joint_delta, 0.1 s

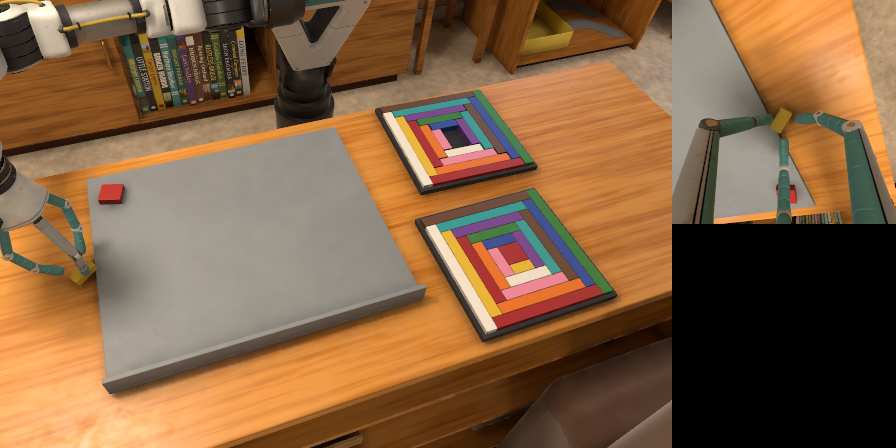R joints 136 84 -105 77 -81 103 -42, 528 -556 36, 0 16 -99, -81 -58 -10, 37, tips 0 -25 199, 21 13 199, -22 13 200. Torso joints 134. Base. Camera 1136 -350 776, -58 24 -78, 33 94 4

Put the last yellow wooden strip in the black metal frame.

R499501500502497496501499t500500501i500500500m500500500 B500500500
